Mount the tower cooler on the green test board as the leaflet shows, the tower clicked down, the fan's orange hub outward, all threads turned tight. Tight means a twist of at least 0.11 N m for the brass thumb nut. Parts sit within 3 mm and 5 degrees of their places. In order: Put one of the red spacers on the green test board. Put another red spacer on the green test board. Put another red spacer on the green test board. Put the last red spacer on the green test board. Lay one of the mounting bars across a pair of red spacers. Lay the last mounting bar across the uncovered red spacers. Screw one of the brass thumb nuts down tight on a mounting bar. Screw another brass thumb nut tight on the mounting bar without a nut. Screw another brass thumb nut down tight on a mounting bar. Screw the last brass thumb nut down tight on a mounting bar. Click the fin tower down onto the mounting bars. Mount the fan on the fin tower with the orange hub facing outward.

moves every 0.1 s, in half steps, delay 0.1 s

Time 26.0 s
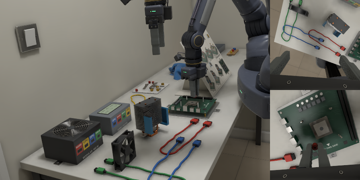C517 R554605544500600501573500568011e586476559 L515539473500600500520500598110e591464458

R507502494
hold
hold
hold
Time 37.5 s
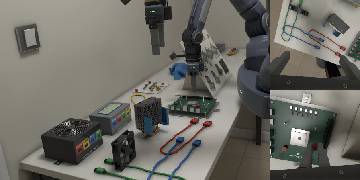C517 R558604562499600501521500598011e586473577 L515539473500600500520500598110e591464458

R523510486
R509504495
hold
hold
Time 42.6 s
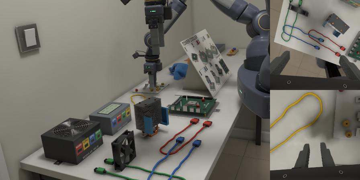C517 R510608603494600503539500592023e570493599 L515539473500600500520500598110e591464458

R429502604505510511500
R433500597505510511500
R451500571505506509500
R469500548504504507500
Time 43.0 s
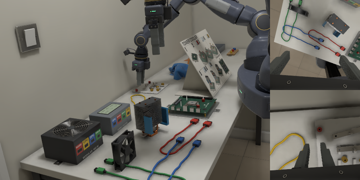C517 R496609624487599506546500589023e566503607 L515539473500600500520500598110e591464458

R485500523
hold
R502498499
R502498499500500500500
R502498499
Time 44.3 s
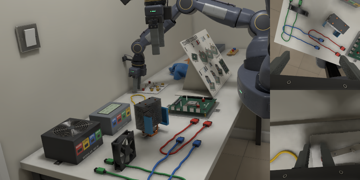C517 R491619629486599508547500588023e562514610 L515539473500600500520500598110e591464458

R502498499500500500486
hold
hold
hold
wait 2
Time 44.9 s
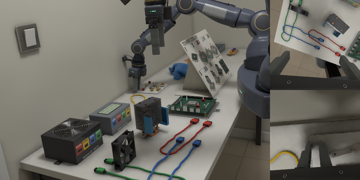C517 R491619629486599508547500588009e561514610 L515539473500600500520500598110e591464458

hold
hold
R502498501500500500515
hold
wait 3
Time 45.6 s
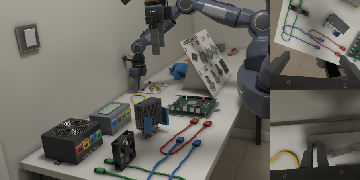C517 R491619629486599508547500588008e562514610 L515539473500600500520500598110e591464458

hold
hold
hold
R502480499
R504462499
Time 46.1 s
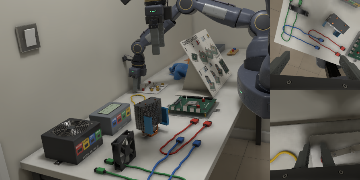C517 R491618629486599508547500588023e562514610 L515539473500600500520500598110e591464458

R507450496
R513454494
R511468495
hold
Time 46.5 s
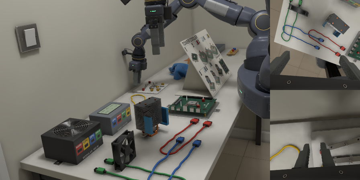C517 R493609628486599508547500588023e564508609 L515539473500600500520500598110e591464458

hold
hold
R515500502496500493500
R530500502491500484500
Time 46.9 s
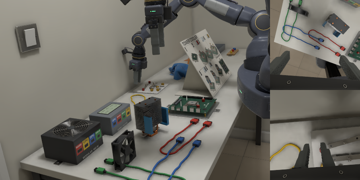C517 R493609628486599507547500588023e565507609 L515539473500600500520500598110e591464458

R538498504488500480500
R536498503489500482500
R523498502493500489500
hold
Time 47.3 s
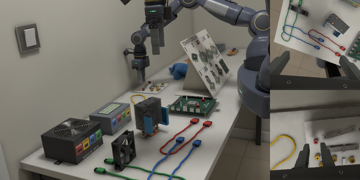C517 R500609629499600500547500588023e565508612 L515539473500600500520500598110e591464458

R504498499499500498500
hold
hold
R502518499
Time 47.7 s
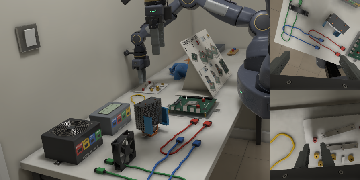C517 R500609629500600500547500588023e565509612 L515539473500600500520500598110e591464458

R502538499
R502550501
R502542501
R502526499
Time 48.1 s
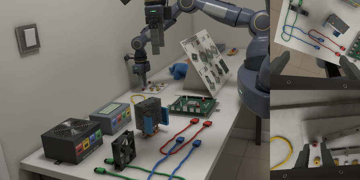C517 R500617629500600500547500588023e563513613 L515539473500600500520500598110e591464458

R502508499
hold
R502498499501500502485
hold
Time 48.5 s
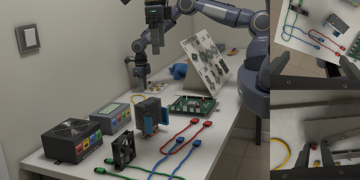C517 R501619629500600500547500588023e563515613 L515539473500600500520500598110e591464458

hold
hold
hold
hold
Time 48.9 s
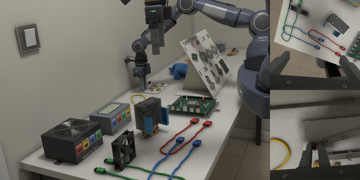C517 R500619629500600500547500588011e563515613 L515539473500600500520500598110e591464458

hold
R502498499500500500496
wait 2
R502480499
R502458499
R506434490
R514426475
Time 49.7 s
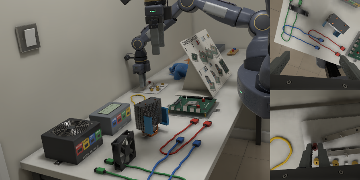C517 R500614629499600500547500588011e564512613 L515539473500600500520500598110e591464458

R529442445
R544472416
R554490392e521444461
R558496385
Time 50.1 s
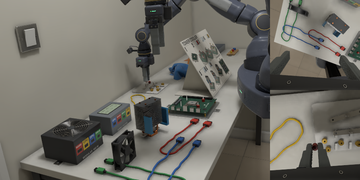C517 R507604616499600500547500588011e569499608 L515539473500600500520500598110e591464458

R562498378
R562498378
R561498380
R559498382499500498500
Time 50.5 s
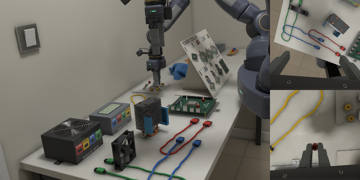C517 R519604591499600500547500588011e573488597 L515539473500600500520500598110e591464458

R559498381
R561500380
R560500384
R554502394
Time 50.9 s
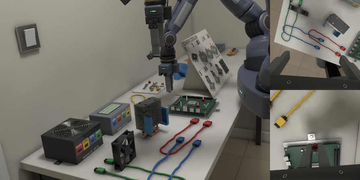C517 R531604566500600500547500588011e575483583 L515539473500600500520500598110e591464458

R544508416
R529514447
R516510475
hold
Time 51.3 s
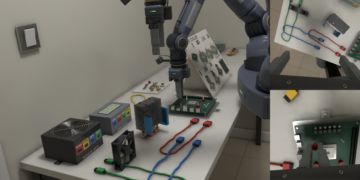C517 R539606551500600500547500588011e577481570 L515539473500600500520500598110e591464458

hold
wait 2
R502500501
R502504501
R502510501
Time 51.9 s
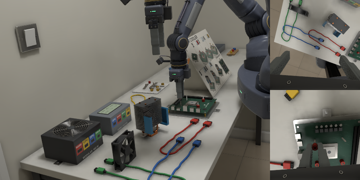C517 R539606550500600500547500588011e577481570 L515539473500600500520500598110e591464458

R502512501
R502510501
R502510501
R502510499
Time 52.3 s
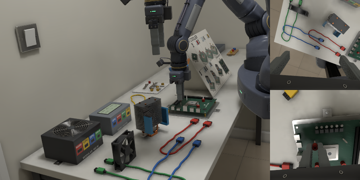C517 R539608550500600500547500588011e575483569 L515539473500600500520500598110e591464458

R500510500
R501512502
R502512501
R502510501
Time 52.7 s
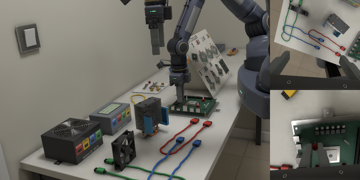C517 R539611550500600500547500588011e574484569 L515539473500600500520500598110e591464458

R502510501
R502510501
R502512501
R501510502
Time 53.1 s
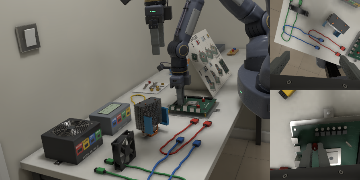C517 R539613550500600500547500588011e573486568 L515539473500600500520500598110e591464458

R501508502
hold
R502498501
hold
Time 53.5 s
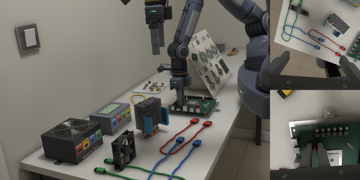C517 R539615550500600500547500588011e572487568 L515539473500600500520500598110e591464458

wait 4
R501500502500500500510
R501500502500500500507
hold
hold
hold
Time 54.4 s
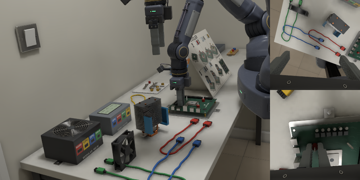C517 R539615550500600500547500588011e572487568 L515539473500600500520500598110e591464458

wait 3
R502498499
hold
R504498499
hold
hold
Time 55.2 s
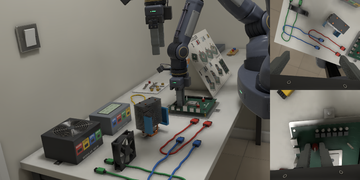C517 R539615550500600500547500588018e572487567 L515539473500600500520500598110e591464458

hold
R502482501
R501464504500500500504
R495454514
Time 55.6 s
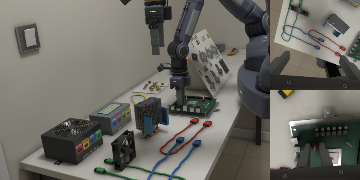C517 R539612550500600500547500588018e572486568 L515539473500600500520500598110e591464458

R489460530
R475476561
R462492589
R454500608500498500500
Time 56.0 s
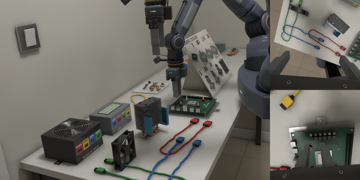C517 R535606559500600500547500588022e576482574 L515539473500600500520500598110e591464458

R451502617
R450502621501498502500
R449502619
R452502623
